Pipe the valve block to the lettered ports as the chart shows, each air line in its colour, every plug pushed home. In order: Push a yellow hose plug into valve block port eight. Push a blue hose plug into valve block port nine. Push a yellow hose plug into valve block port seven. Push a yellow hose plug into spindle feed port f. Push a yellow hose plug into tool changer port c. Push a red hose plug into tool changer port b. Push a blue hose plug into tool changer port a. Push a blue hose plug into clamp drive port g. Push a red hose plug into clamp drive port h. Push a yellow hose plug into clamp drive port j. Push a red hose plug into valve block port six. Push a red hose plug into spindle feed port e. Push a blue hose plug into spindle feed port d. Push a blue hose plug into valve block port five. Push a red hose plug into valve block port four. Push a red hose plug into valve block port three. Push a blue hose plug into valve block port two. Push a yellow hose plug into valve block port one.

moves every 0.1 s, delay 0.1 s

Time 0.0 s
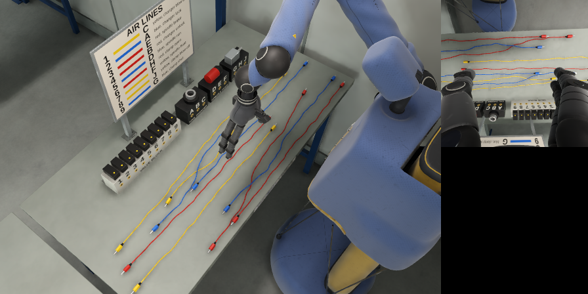C556 R518768444500600500432500427152t500408677i515590678m485590678e578661535

R500499499
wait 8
Rt500501500i500499500m500499500
R495500502t500509500i500491500m500491500
R489500507t500512500i500488500m500488500
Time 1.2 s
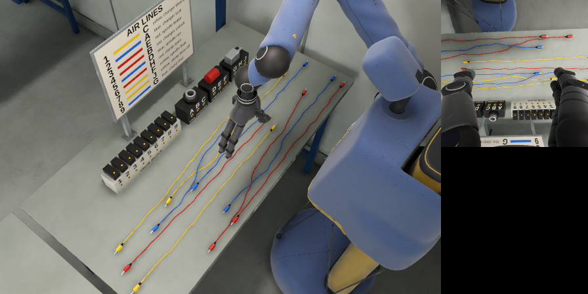C556 R518768445500600500432500427152t500409677i515589678m485589678e578661535

R482500512t500511499i500489499m500489499
R477499516t500508499i500490499m500490499
R475499518t500506500i500489500m500489500
R477499516t500506500i500488500m500488500e500500499
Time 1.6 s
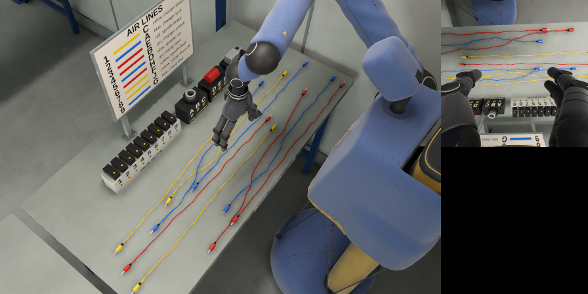C556 R510768451501600500432500427127t500424676i515573678m485573678e577662536

R483499512t500506500i500488500m500488500
R490499507t500507500i500488500m500488500
R495499503t500508500i500488500m500488500
Rt500509500i500488500m500488500
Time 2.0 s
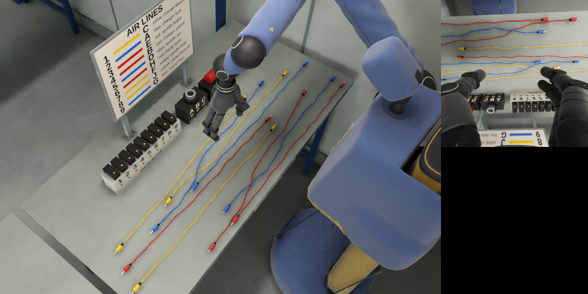C556 R503768456501600500432500427104t500432677i515558678m485558678e577662535

Rt500509500i500488496m500488496
Rt500509500i500488491m500488491
Rt500510500i500487484m500487484
Rt500510500i500488487m500488487
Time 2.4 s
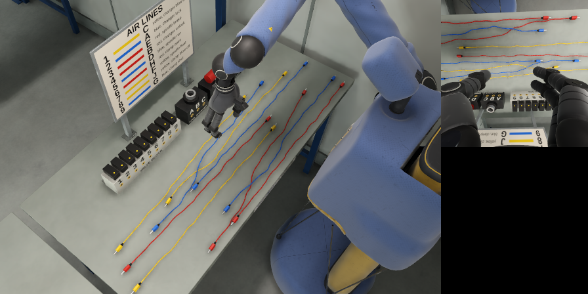C556 R503768456500600500432500427076t500443677i515541671m485541671e578662535

R500499498t500511494i500489492m500489492
Rt500512488i500490497m500490497
R501499498t500512484i500494499m500494499
R501499498t500512488i500494500m500494500
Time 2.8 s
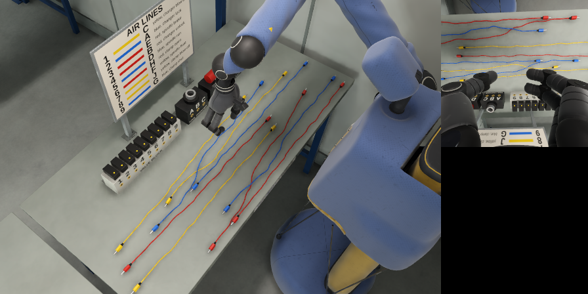C556 R503768456500600500432500427046t500459668i515527660m485527660e577662535

Rt500509494i500496500m500496500
Rt500507498
Rt500505500
Rt500505500i500499500m500499500
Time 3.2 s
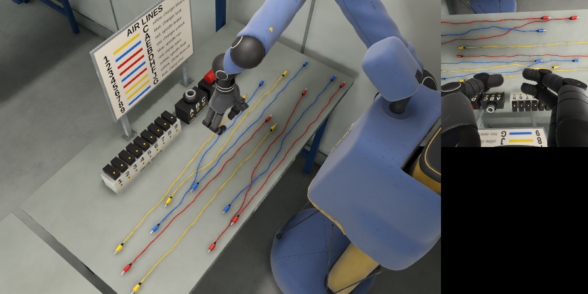C556 R503768456500600500432500427030t500470659i515523660m485523660e577662535

B500501500
Rt500503499i500498499m500498499 B498506500
Rt500500499i500499500m500499500 B495513501
Rt500502499i500498499m500498499 B492521501
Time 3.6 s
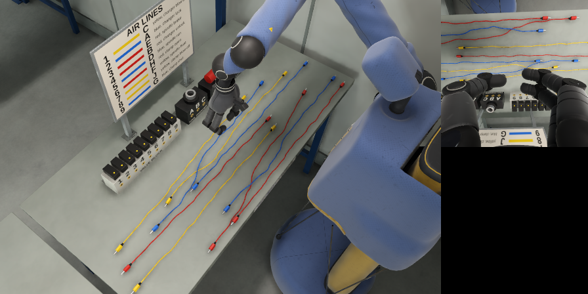C556 R502768455500600500432500427024t500475658i515522660m485522660e576662532

Rt500502500i500501500m500501500 B490528501
Rt500502501 B488536502
R500499499 B485543503
B483548503
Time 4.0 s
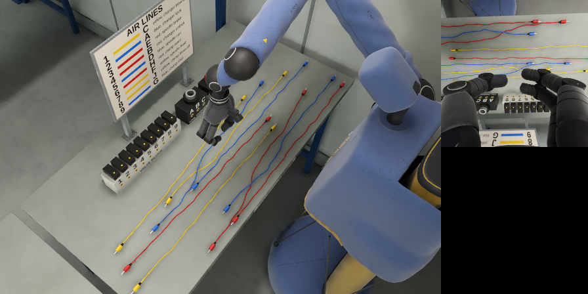C556 R496768440500600500432500427023t500476658i515522660m485522660e569662517

B481554503
B480558503
B478561503
B477564503
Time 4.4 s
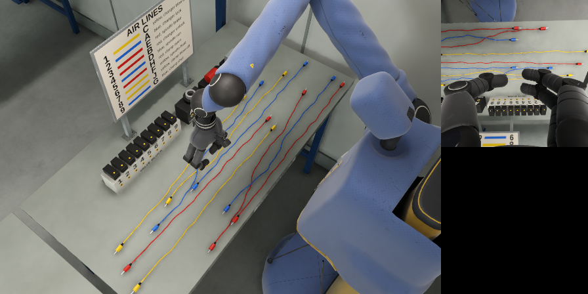C556 R488768419500600500433500426023t500477659i515522660m485522660e561662499

B477566504
B477566504
B477566504
B477565503
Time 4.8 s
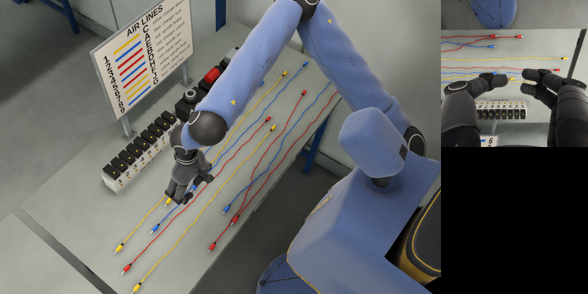C556 R474768386500600500434500425023t500477659i515522660m485522660e545662464

B478563503
B479560503
B480555503
B482550503
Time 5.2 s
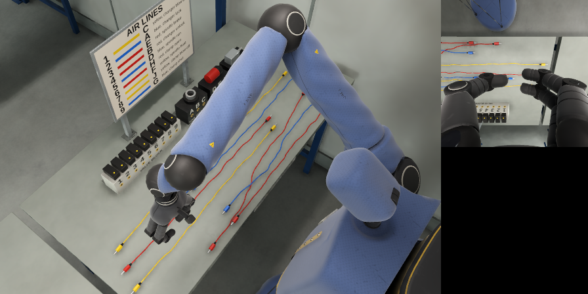C556 R465768361500600500434500425023t500477659i515522660m485522660e537662443

B484545503
B486540502
B488533502
B491525501
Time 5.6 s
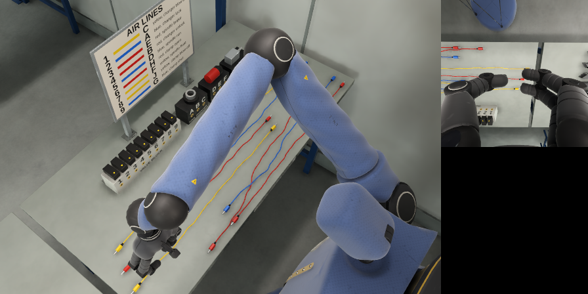C556 R456768338500600500435500424023t500477659i515522660m485522660e527662419

B494517501
B497508501
hold
hold
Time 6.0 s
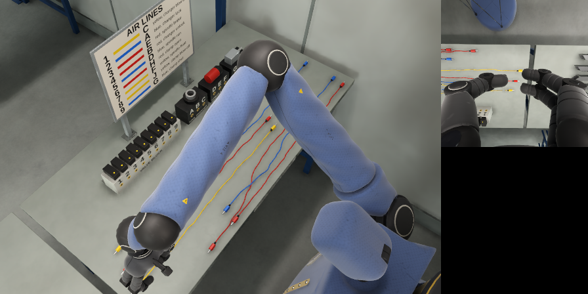C556 R454768332500600500435500424023t500477659i515522660m485522660e525662415

hold
hold
hold
hold
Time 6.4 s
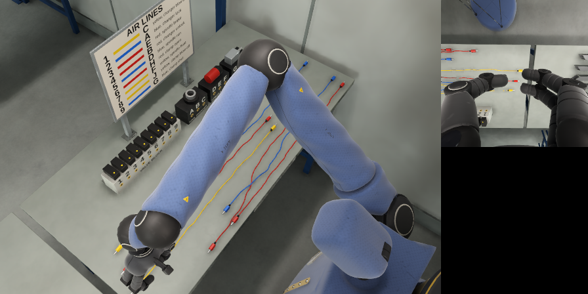C556 R454768332500600500435500424023t500477659i515522660m485522660e525662415

hold
hold
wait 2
Re497499502
hold
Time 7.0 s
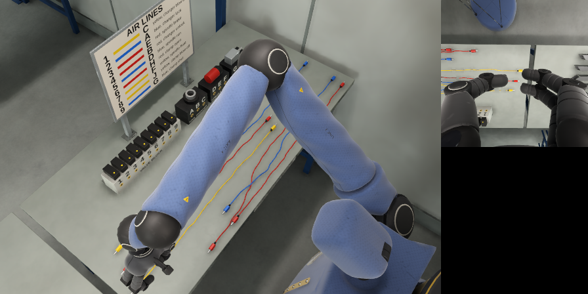C556 R454768332500600500435500424023t500477659i515522660m485522660e525662415

Re495497502
R501501499e495497503
Re495496503
Re494497503
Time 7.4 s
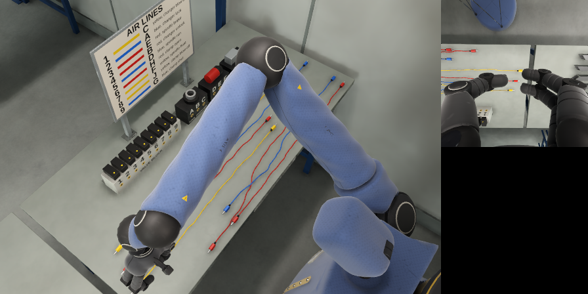C556 R454768332500600500435500424023t500477659i515522660m485522660e524660415

Re493495503
Re493494503
Re493494503
Re492494504
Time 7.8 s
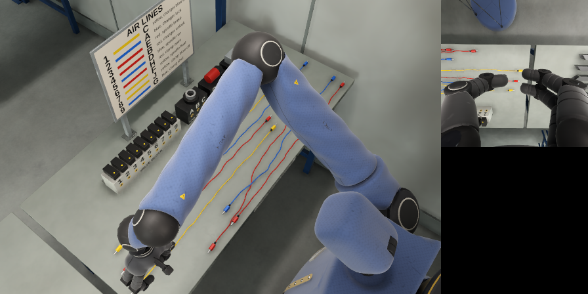C556 R454768332500600500435500424023t500477659i515522660m485522660e520657417

Re492493504
Re492493503
Re491493503
Re490492503
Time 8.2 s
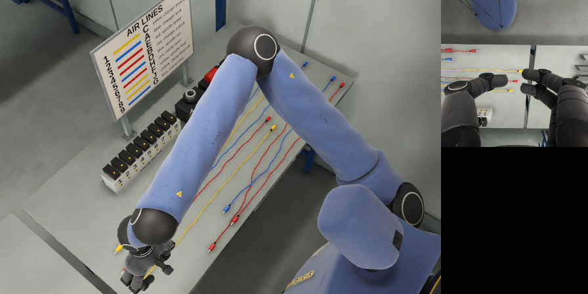C556 R454768332500600500435500424023t500477659i515522660m485522660e517653418

Re490491503
R500500498e490492503
Re491493503
Re492493503
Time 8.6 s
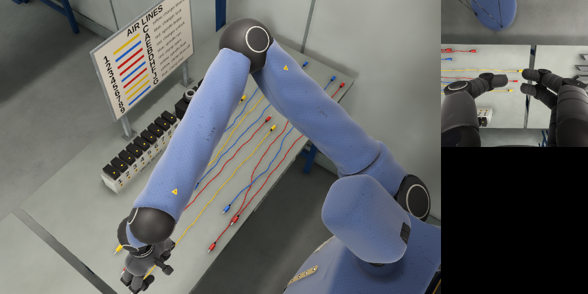C556 R454768332500600500435500424023t500477659i515522660m485522660e513649418

Re492493503
Re492493503
Re492493503
Re492492503
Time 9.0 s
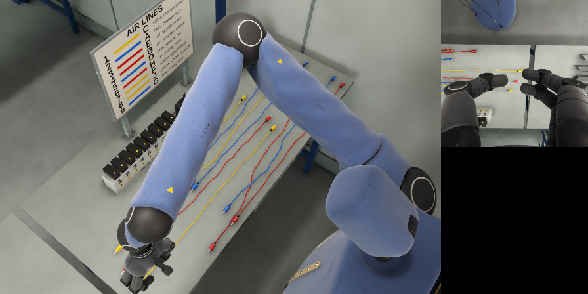C556 R454768332500600500435500424023t500477659i515522660m485522660e510645419

Re492492502
Re492493502
Re492493502
R501498499e492493502
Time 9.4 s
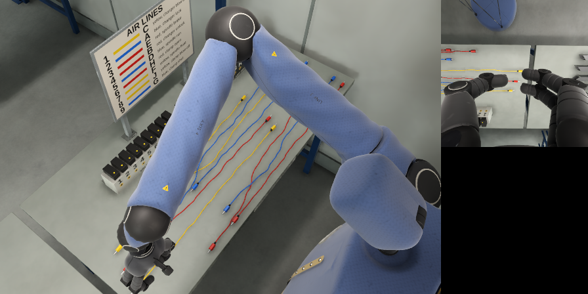C556 R454768332500600500435500424023t500477659i515522660m485522660e506642419

Re492493502
Re492493502
Re492493502
Re492493501
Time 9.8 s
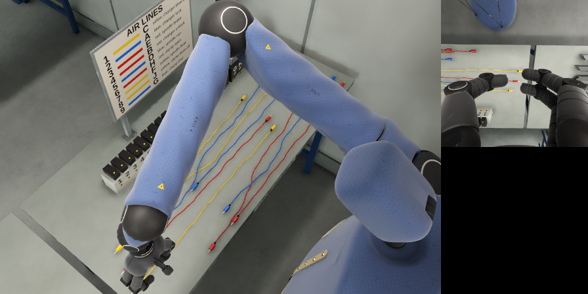C556 R454768332500600500435501424023t500477659i515522660m485522660e503639419

Re493492501
Re493493501
Re493494501
R500498499e493493501
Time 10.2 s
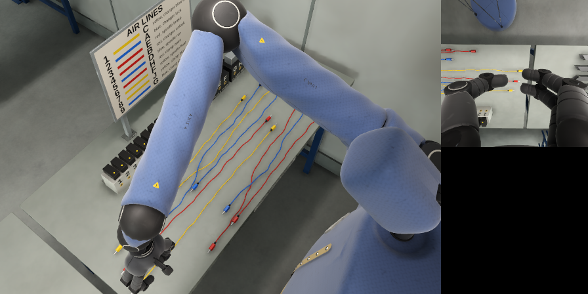C556 R454768332500600500435500424023t500477659i515522660m485522660e499635418

Re494494501
Re495496502
Re496496502
R501498499e497496501
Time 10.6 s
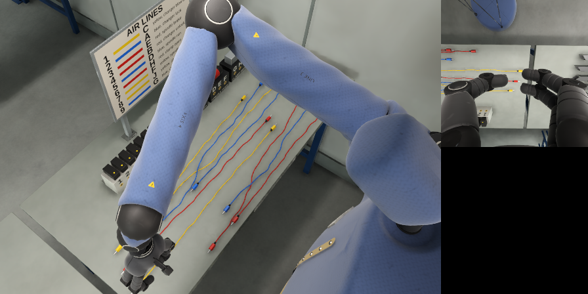C556 R454768332500600500435500424023t500477659i515522660m485522660e497632418

Re497498501
Re498498502
hold
Re499499502
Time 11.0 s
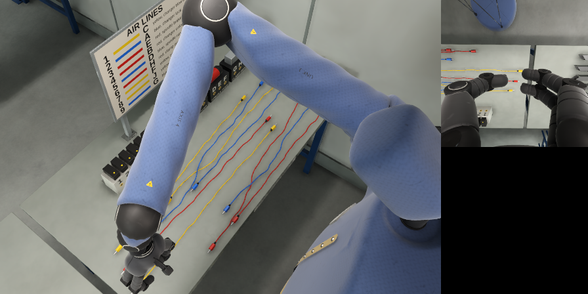C556 R454768332500600500435500424023t500477659i515522660m485522660e496631418

hold
hold
hold
hold
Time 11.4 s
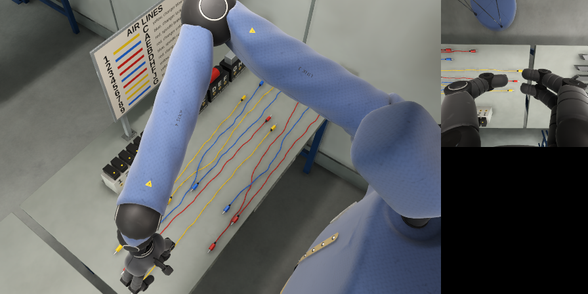C556 R454768332500600500435500424023t500477659i515522660m485522660e495630418

R501501505
R501505513500499500500
R501509522500496500500
R501512529500493500500
